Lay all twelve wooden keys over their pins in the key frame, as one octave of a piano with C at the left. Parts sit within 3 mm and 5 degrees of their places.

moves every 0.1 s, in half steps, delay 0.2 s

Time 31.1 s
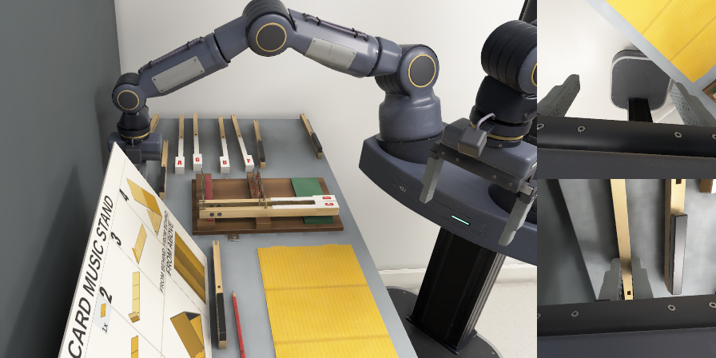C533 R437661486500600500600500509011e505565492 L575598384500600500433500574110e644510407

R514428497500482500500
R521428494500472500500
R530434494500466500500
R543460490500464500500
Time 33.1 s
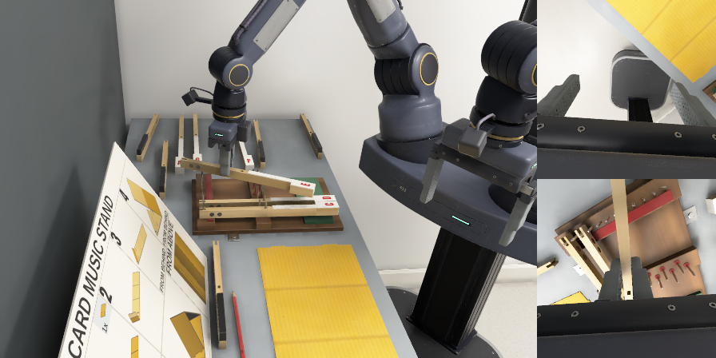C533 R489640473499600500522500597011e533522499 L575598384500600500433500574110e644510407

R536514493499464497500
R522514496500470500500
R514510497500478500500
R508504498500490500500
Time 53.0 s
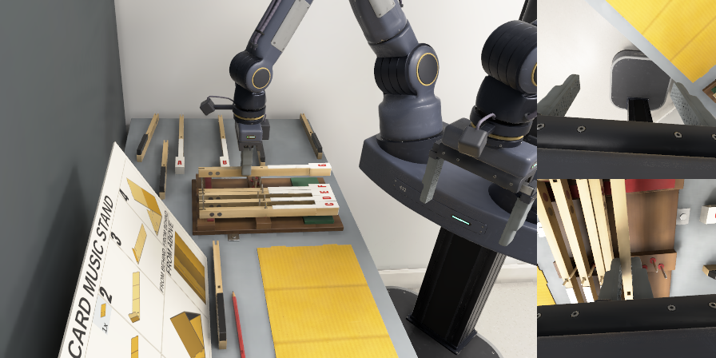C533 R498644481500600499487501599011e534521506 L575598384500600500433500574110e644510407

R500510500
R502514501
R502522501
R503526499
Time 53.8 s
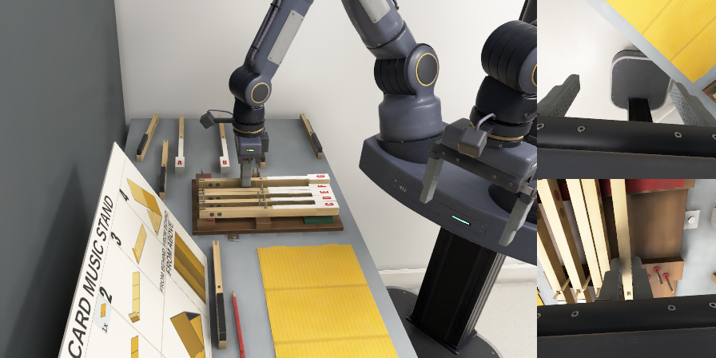C533 R498652481500600500487500599011e529525503 L575598384500600500433500574110e644510407

R502498501
hold
hold
hold
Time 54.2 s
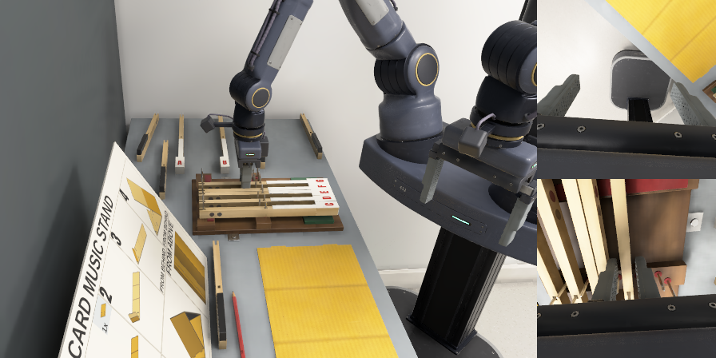C533 R498654481500600500487500599019e528526502 L575598384500600500433500574110e644510407

hold
R502468501e516484520
R502440501500502500514
R498442506500508500500
R495460511500516500500
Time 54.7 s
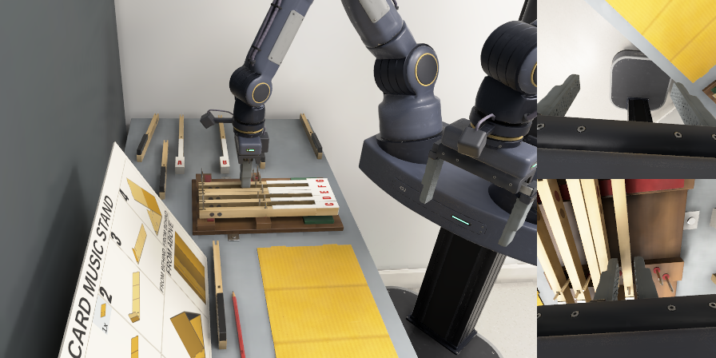C533 R498650481500600500487500599018e530524503 L575598384500600500433500574110e644510407

R486480522500526500500
R480494534500534500500
R472498549500536500500
R466498559500536500500
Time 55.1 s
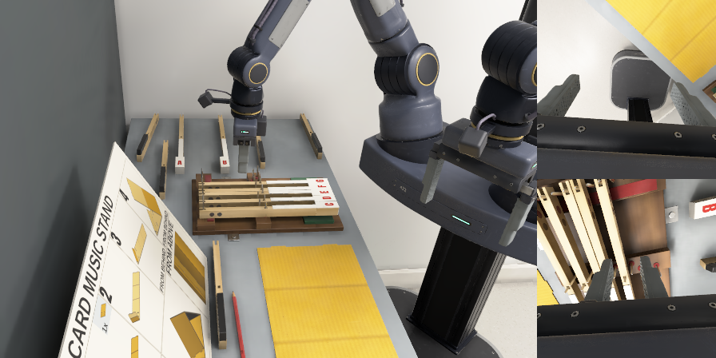C533 R496643485500600500503500600032e535520508 L575598384500600500433500574110e644510407

R459498566500538500500
R455500571500538500500
R455500576500538500500
R456498574500536500500
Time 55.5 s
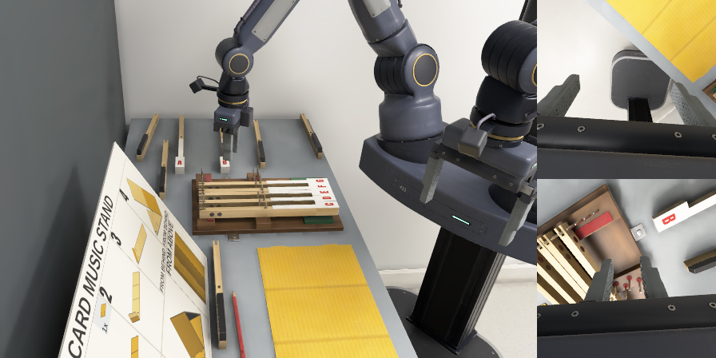C533 R487643498500600500531500595032e534521511 L575598384500600500433500574110e644510407

R455498571502536501500
R455498571502536501500
R456498574500538500500
R456498574500536500500
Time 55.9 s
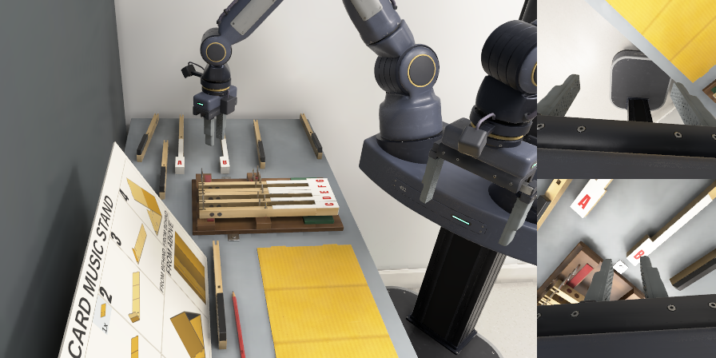C533 R477643514500600500556500583032e530524515 L575598384500600500433500574110e644510407

R455498576500536500500
R454498573502538501500
R456498574501538503500
R457500572499536502500
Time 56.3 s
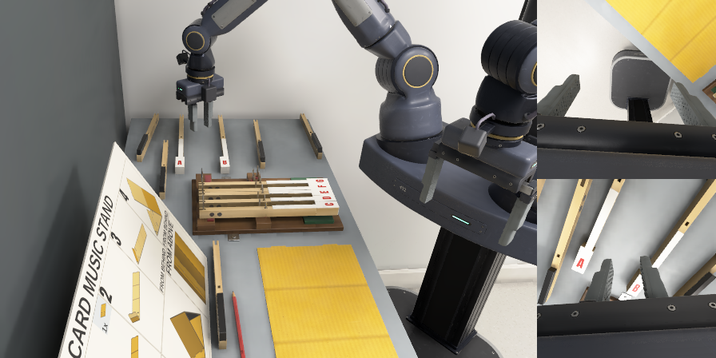C533 R467643531501600500577500564032e524530519 L575598384500600500433500574110e644510407

R460508567500536500500
R463516559502536501500
R469528551502538501500
R478538541500536500500
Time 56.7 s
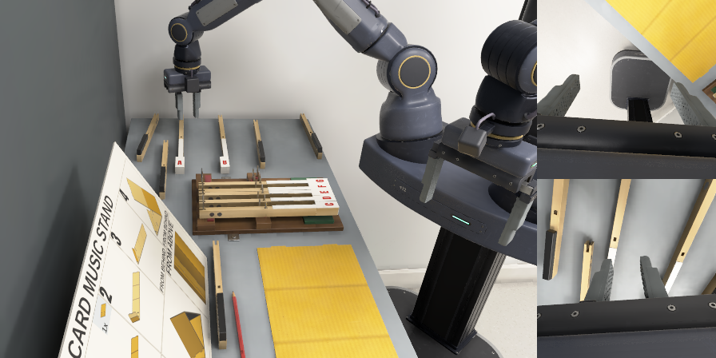C533 R457644546500600500592500539032e518538523 L575598384500600500433500574110e644510407

R485538526500530500500
R492530516501522503500
R498516506
hold
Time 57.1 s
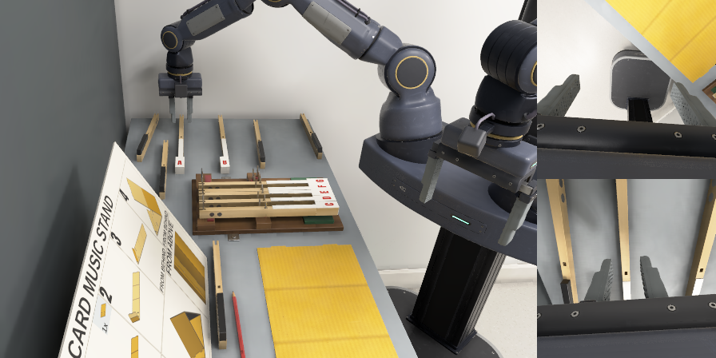C533 R452652553501600500599499516032e511549525 L575598384500600500433500574110e644510407

R503498499500500500500
hold
hold
R503514499
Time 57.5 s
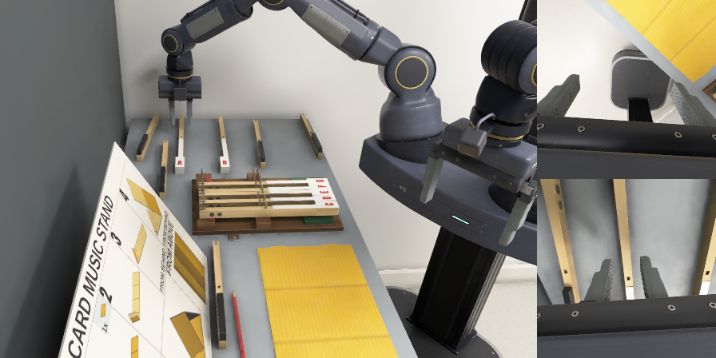C533 R452654554500600500599500513032e510551526 L575598384500600500433500574110e644510407

R503532499
R502538501
R502530501
R503514499
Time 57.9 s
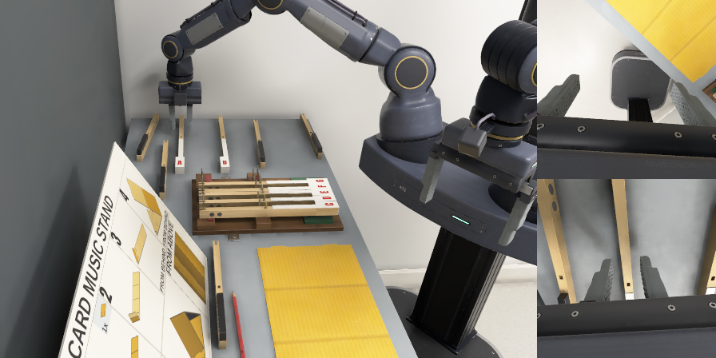C533 R452658554500600500599500513032e509553526 L575598384500600500433500574110e644510407

hold
R503498499
R501498498500500500468
hold
hold
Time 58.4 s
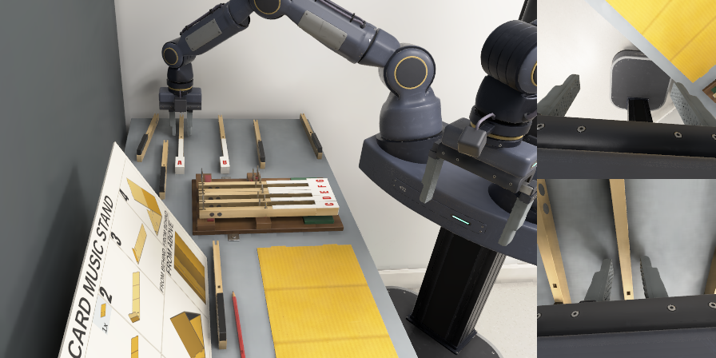C533 R452662554500600500599500513032e508556526 L575598384500600500433500574110e644510407

hold
hold
hold
hold
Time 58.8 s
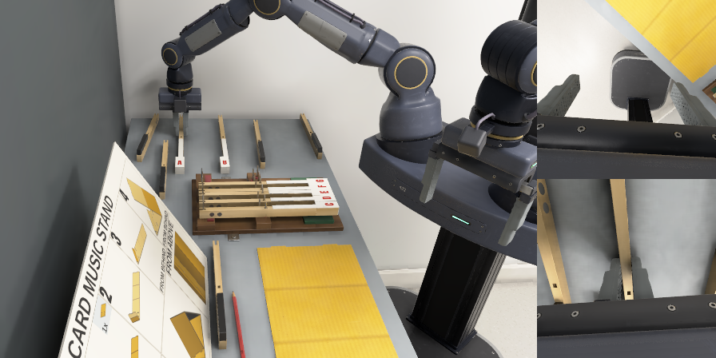C533 R452662554500600500599500513011e508556526 L575598384500600500433500574110e644510407

hold
R502472501
R503446499
R506432494500492500500
R511430491500484500500
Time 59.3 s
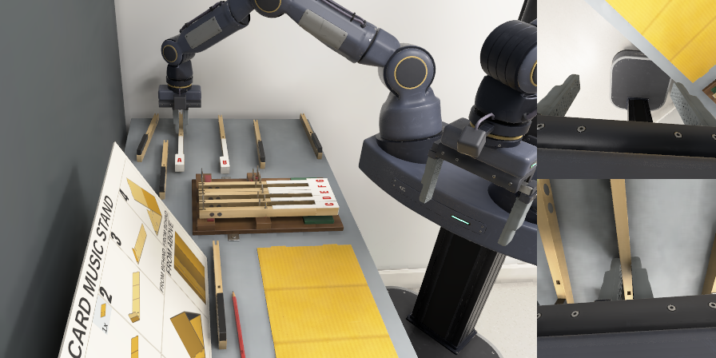C533 R451658554500600500599500513011e509555526 L575598384500600500433500574110e644510407

R518430481500474500500
R524436471500466500500
R532458456500464500500
R538484446500464500500
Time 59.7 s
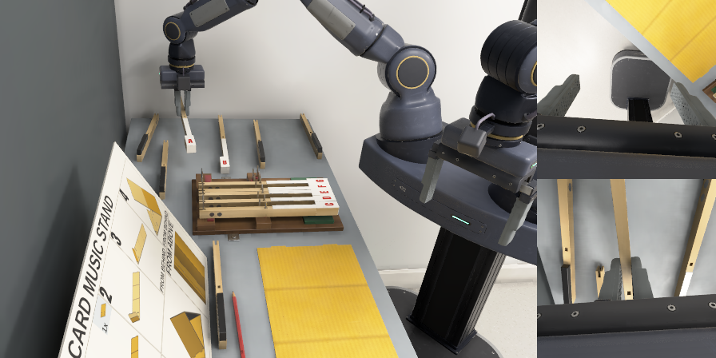C533 R454643551500600500596500528011e514544525 L575598384500600500433500574110e644510407

R543498439500462500500
R548498436498462499500
R549496434498462499500
R549496434500464500500
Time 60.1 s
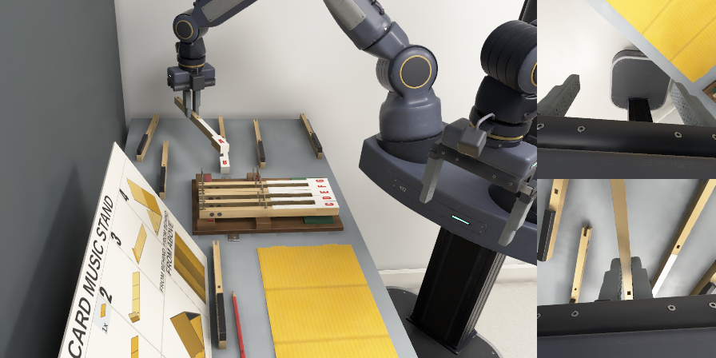C533 R463640537500600500582500557011e523532521 L575598384500600500433500574110e644510407

R549498434500464500500
R549498434500464500500
R549498434500464500500
R547498433500462500500
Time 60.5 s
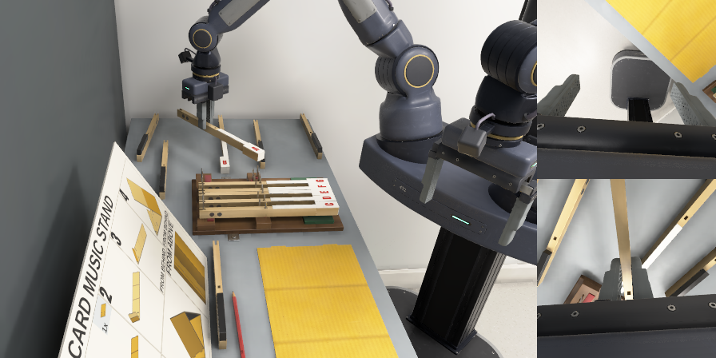C533 R472640524499600500566500575011e527527518 L575598384500600500433500574110e644510407

R546498434498464499500
R550498432498462499500
R549498434500462500500
R549498434501464498500
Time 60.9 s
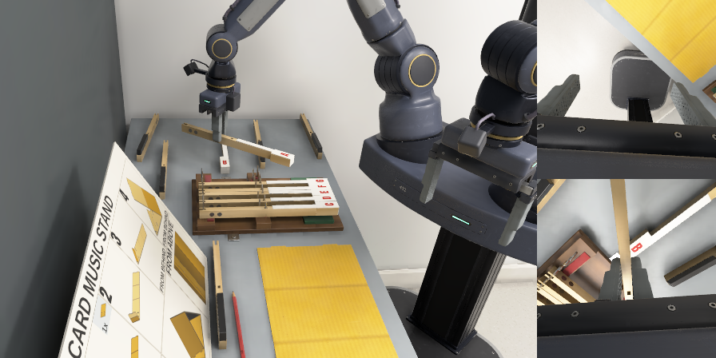C533 R482640509499600500542500591011e533522516 L575598384500600500433500574110e644510407

R545500439500464500500
R541504446500464500500
R533510454498462499500
R526514464498464499500
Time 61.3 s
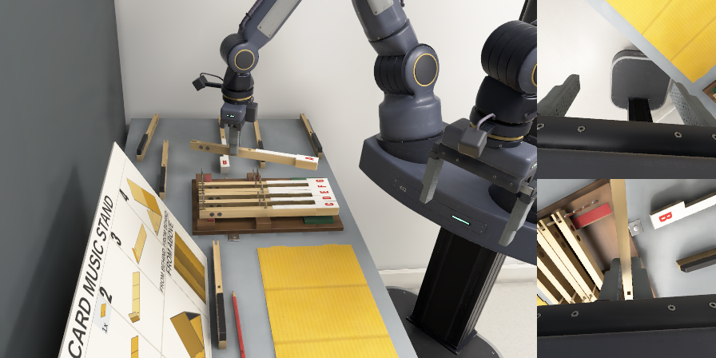C533 R492641495499600500514500599011e536519512 L575598384500600500433500574110e644510407

R520514477500470500500
R512510486500480500500
R506504494500490500500
R503500499
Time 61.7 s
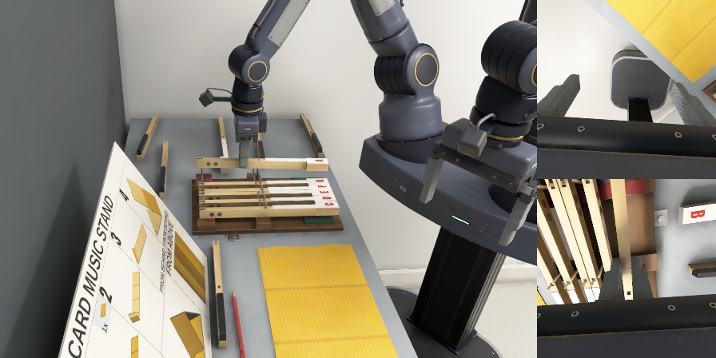C533 R497644488500600500490500599011e535520510 L575598384500600500433500574110e644510407

hold
R502498501500500500500
hold
R503502499
R503504499
R502506501
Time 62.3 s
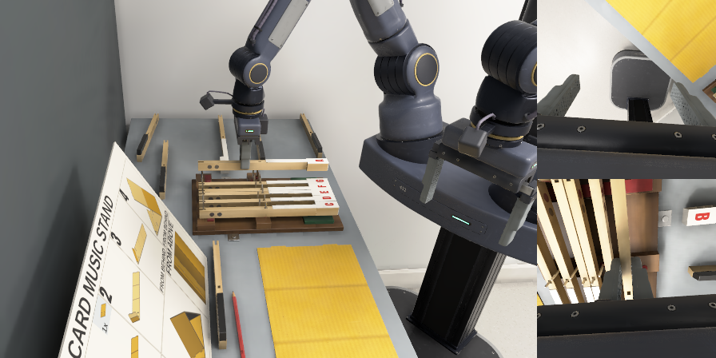C533 R497644488500600500487500599011e535520510 L575598384500600500433500574110e644510407

R503508502
R502512501
R502516501
R503520499
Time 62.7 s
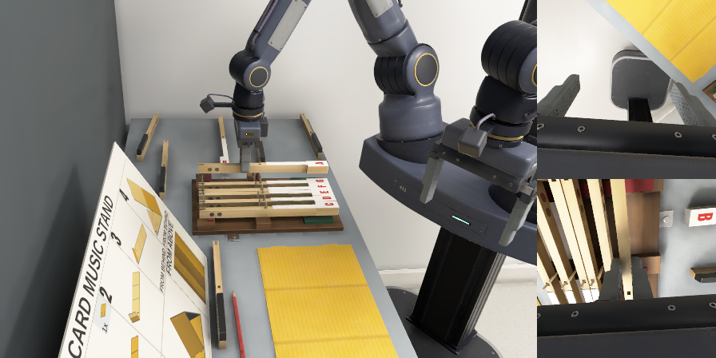C533 R497646488500600500487500599011e534521509 L575598384500600500433500574110e644510407

R503526499
R502526501
R502522501500500500510
R502512501500500500507
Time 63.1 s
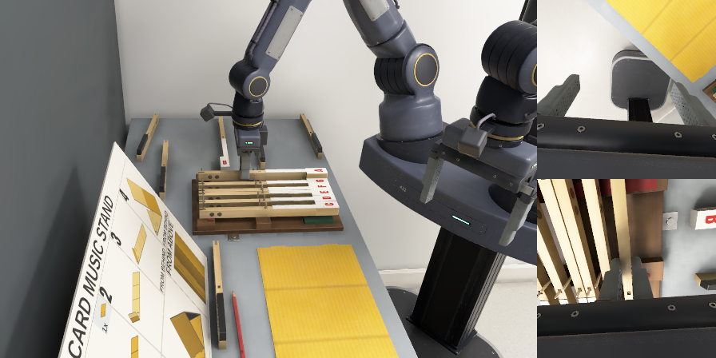C533 R497652488500600500487500599011e530524507 L575598384500600500433500574110e644510407

hold
hold
hold
hold
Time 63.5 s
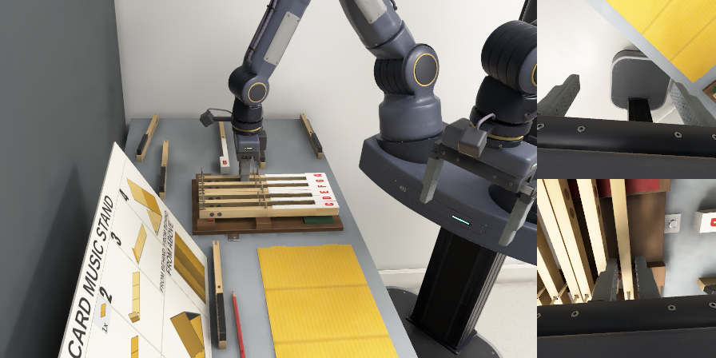C533 R497654488500600500487500599021e528526506 L575598384500600500433500574110e644509407

hold
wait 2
R503468499
R502440501500500500514e538468530
R501442506500508500500
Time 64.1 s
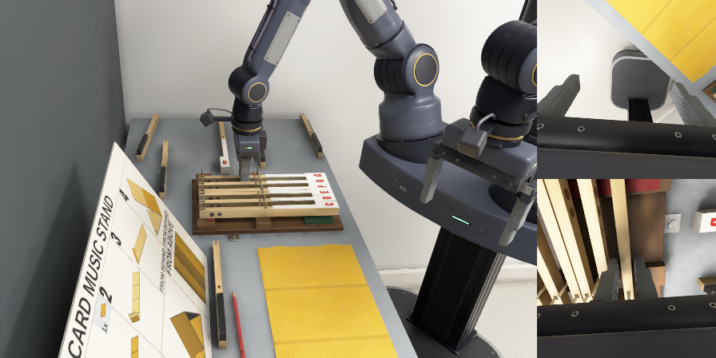C533 R497653488500600500487500599018e528525506 L575598384500600500433500574110e644510407

R499460512500516500500
R496482521500526500500
R493494532500534500500
R491498547500538500500
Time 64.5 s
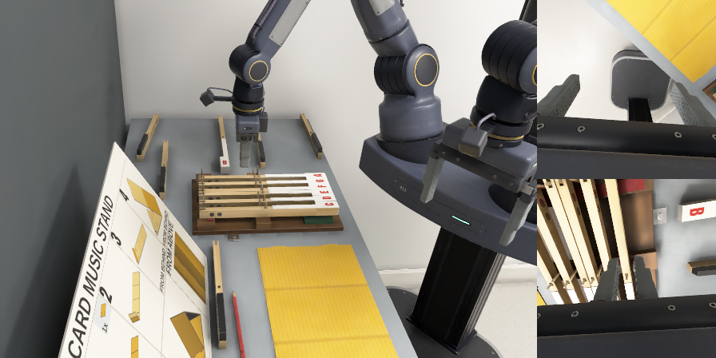C533 R497643490500600500495500600023e536520511 L575598384500600500433500574110e644510407

R489498557500536500500
R486498565500538500500
R485498567500536500500
R484498571502536501500
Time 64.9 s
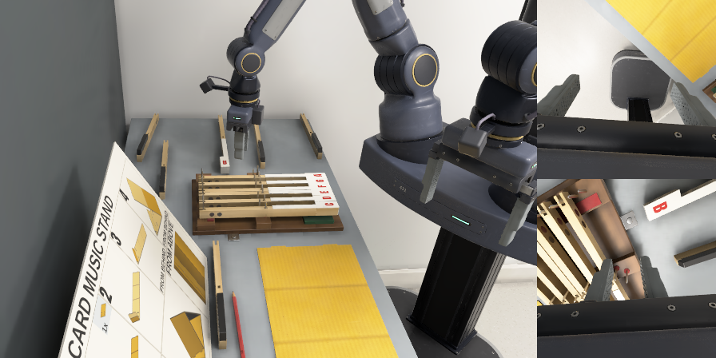C533 R494643502500600500527500596032e536519515 L575598384500600500433500574110e644510407

R484500571502538501500
R484500568500536500500
R484498571500538500500
R484498571500538500500
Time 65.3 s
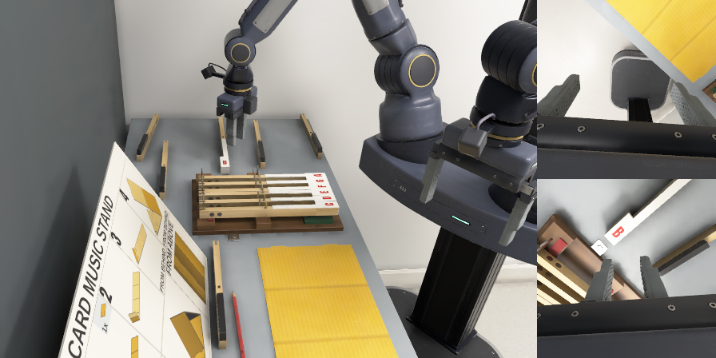C533 R490643516500600500550500587032e536520518 L575598384500600500433500574110e644510407

R485498569500536500500
R485498569502536501500
R484498571502536501500
R484498571499536502500
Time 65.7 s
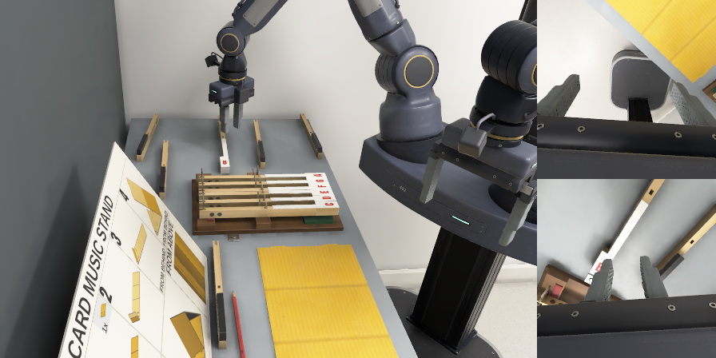C533 R486643531500600500572500569032e534522522 L575598384500600500433500574110e644510407

R485500569500536500500
R486506565502536501500
R489516557502538501500
R491528547500536500500
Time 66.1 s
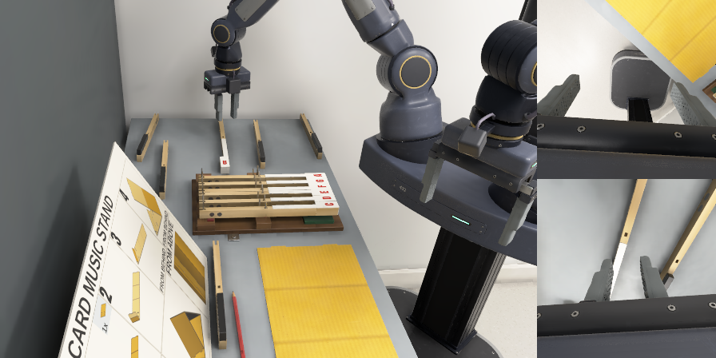C533 R483643547500600500589500546032e531525525 L575598384500600500433500574110e644510407

R492540538500536500500
R495538526502530501500
R499528516502520501500
R502514508499510502500
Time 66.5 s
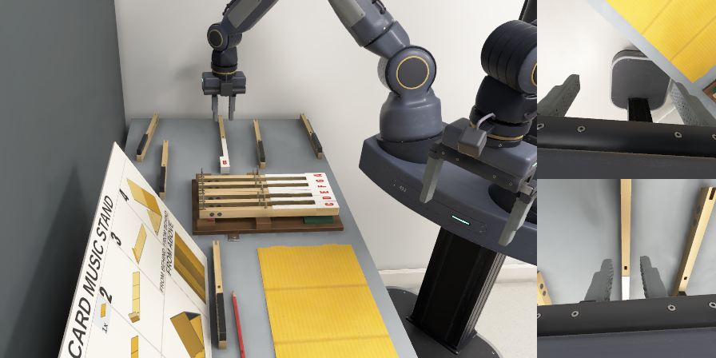C533 R480650556501600500598499520032e524532528 L575598384500600500433500574110e644510407

R503504502
hold
hold
hold
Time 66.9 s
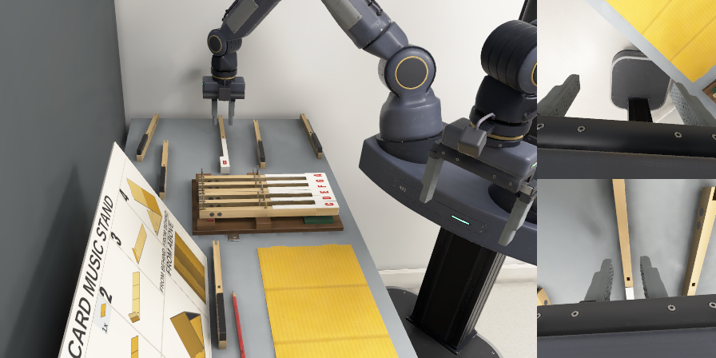C533 R480654558500600500599500513032e522535529 L575598384500600500433500574110e644510407

hold
R501516498
R501532498
R502536501
R503530502
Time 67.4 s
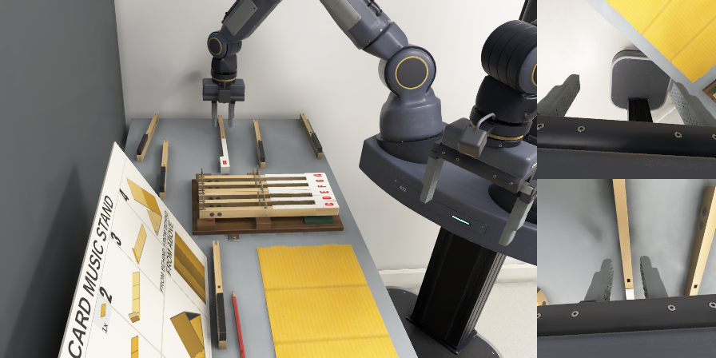C533 R480657557500600500599500514032e520537529 L575598384500600500433500574110e644510407

R503518499502500501500
hold
hold
R502498501500500500468
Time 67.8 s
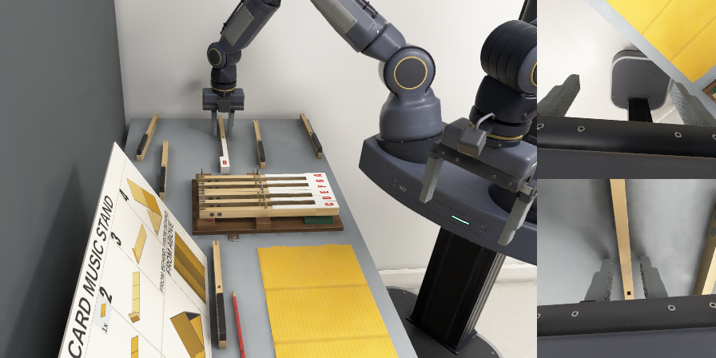C533 R480662558500600500599500513032e518540529 L575598384500600500433500574110e644510407

hold
hold
hold
hold
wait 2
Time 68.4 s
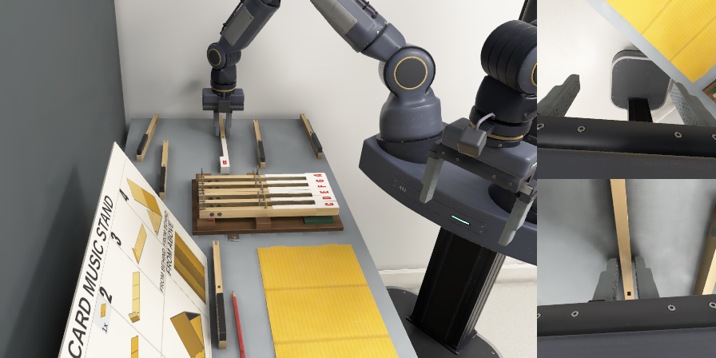C533 R480662558500600500599500513012e518540529 L575598384500600500433500574110e644510407

hold
R503472499
R503446499
R503432495500492500500
R507432490500484500500
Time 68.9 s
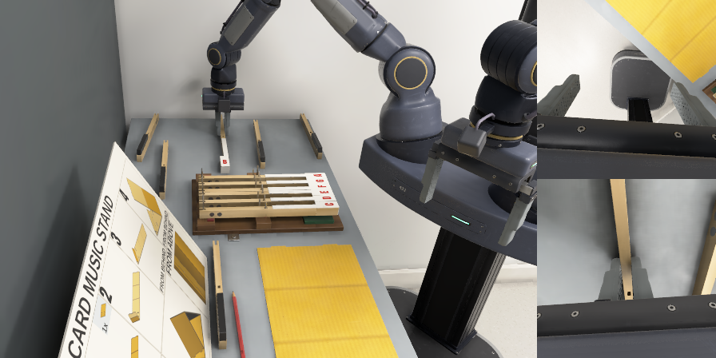C533 R480660558500600500599500514011e519539529 L575598384500600500433500574110e644510407

R509428479500474500500
R510434471500466500500
R513458458498462499500
R514484449498462499500
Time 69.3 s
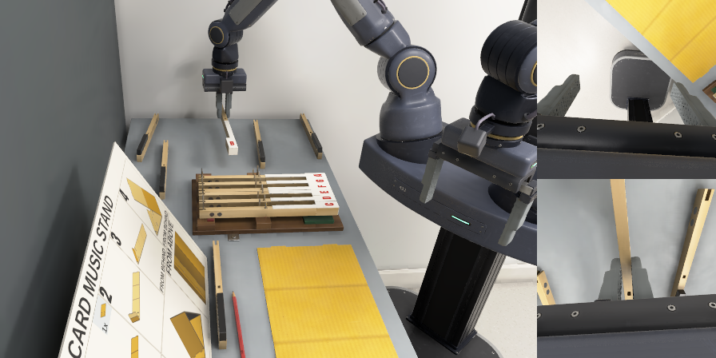C533 R481645555499600501597500525011e527529527 L575598384500600500433500574110e644510407

R517498442500464500500
R519500438500464500500
R520498437500464500500
R519498438500464500500
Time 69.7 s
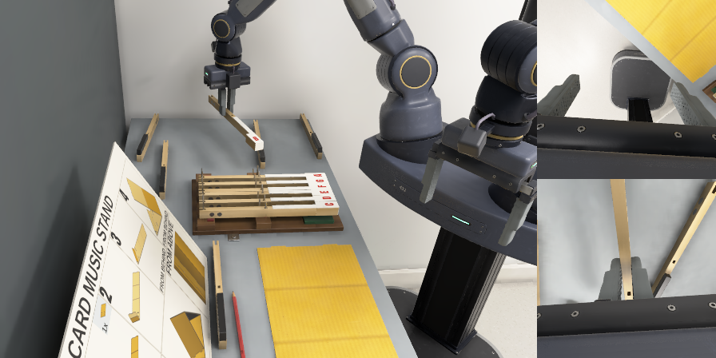C533 R483640545500600500586500551011e533524525 L575598384500600500433500574110e644510407

R519498436500462500500
R518498437498464499500
R518498437498464499500
R519498436500464500500
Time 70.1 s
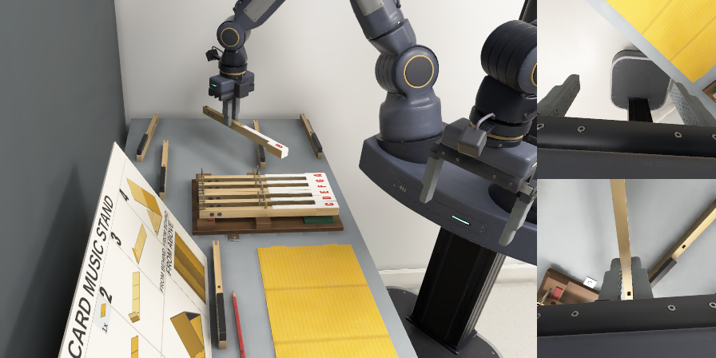C533 R487640531500600500568500574011e536521522 L575598384500600500433500574110e644510407

R519496436500462500500
R520496437500462500500
R519498438500464500500
R518500437498464499500
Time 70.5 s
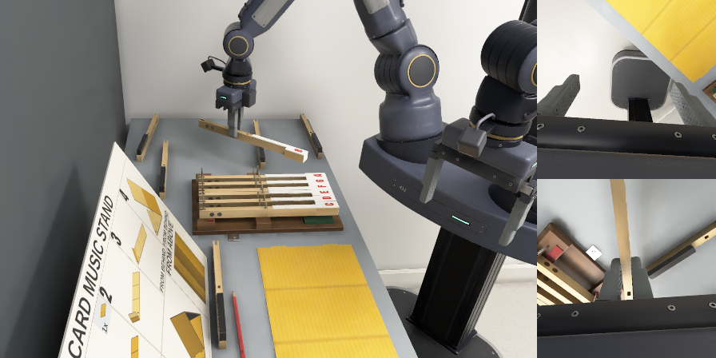C533 R491640515500600500541500591011e538518518 L575598384500600500433500574110e644510407

R518502440498462499500
R516504446500462500500
R513510458499464502500
R510514466499466502500
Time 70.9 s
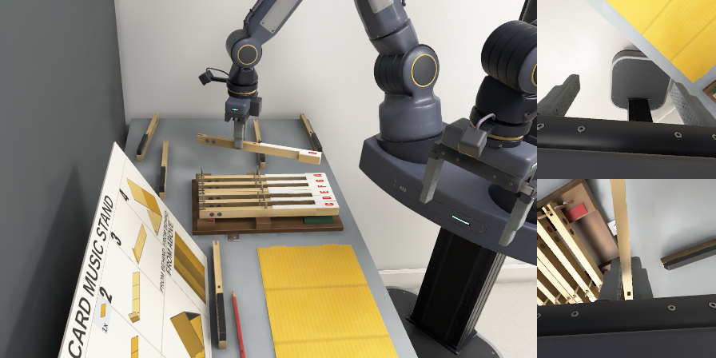C533 R494641501500600500514500599011e538518515 L575598384500600500433500574110e644510407

R507512478500472500500
R507510486500480500500
R504506493500488500500
R503500499
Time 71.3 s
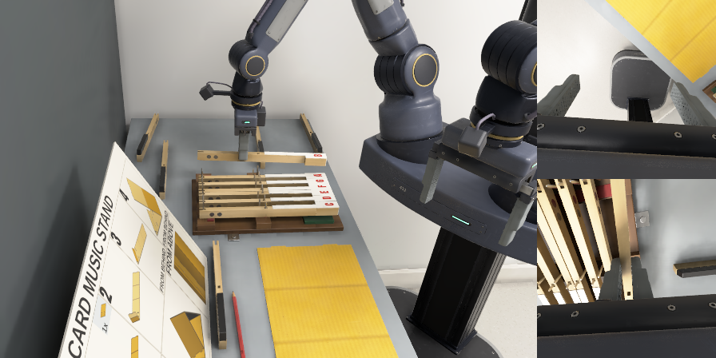C533 R496643495500600500492500600011e536519513 L575598384500600500433500574110e644510407

hold
hold
R502500501
R502504501
R502508501
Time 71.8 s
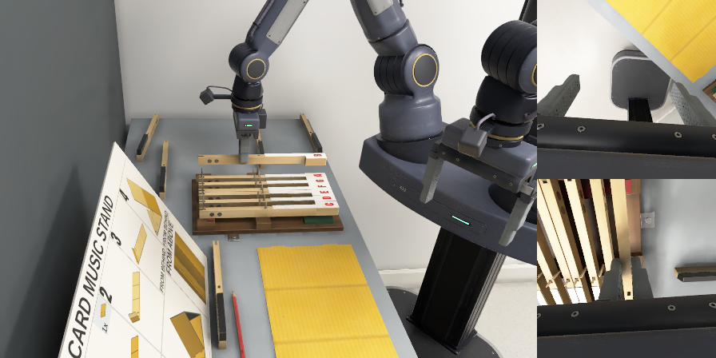C533 R496644494500600500487500599011e535520513 L575598384500600500433500574110e644510407

R502508501
R502510501
R503514499
R503522499
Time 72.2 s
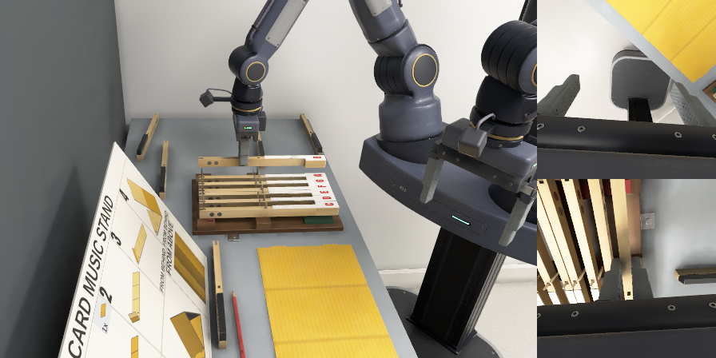C533 R496646495500600500487500599011e534521512 L575598384500600500433500574110e644510407

R502526501
R502526501
R502522501500500500510
R502514501500500500507
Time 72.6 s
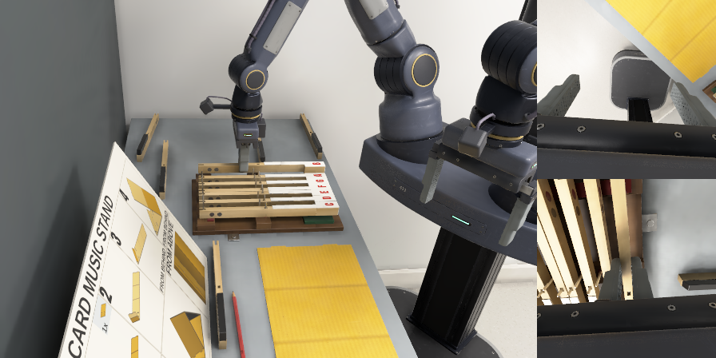C533 R496651494500600500487500599011e531523511 L575598384500600500433500574110e644510407

hold
hold
hold
hold
hold
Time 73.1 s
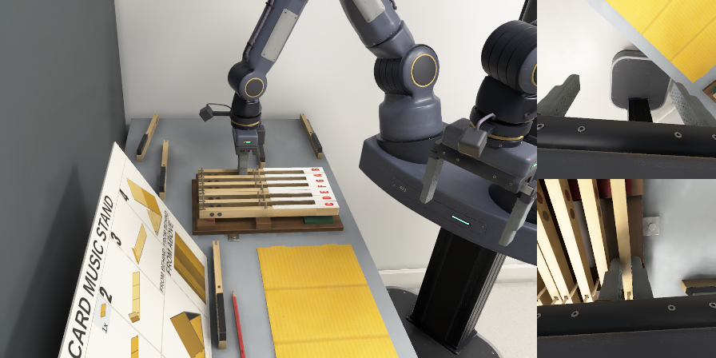C533 R496654495500600500487500599011e528525510 L575598384500600500433500574110e644510407

hold
R503498499
hold
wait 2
R502468501
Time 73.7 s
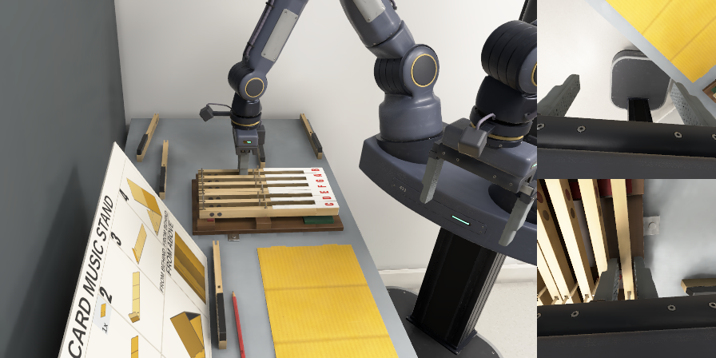C533 R496654494500600500487500599018e528525509 L575598384500600500433500574110e644510407

R502438501500502500514
R502440504500508500500
R504462508500516500500
R506480513500526500500
